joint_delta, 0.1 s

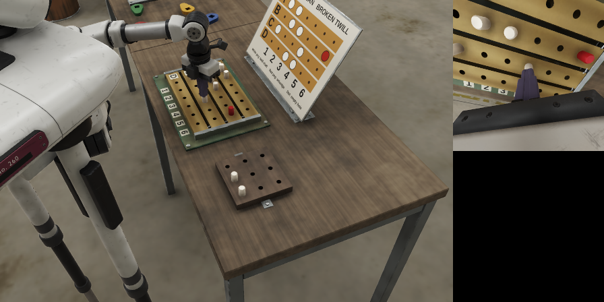R joints -54 94 81 119 83 96 123, 658 -42 926, 0 0 -100, -15 -99 0, 0. Torso joints 595. Base. Camera -183 -671 1722, 58 39 -71, 51 -86 -5

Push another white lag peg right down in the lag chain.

R500500500499498501501500 B500500500
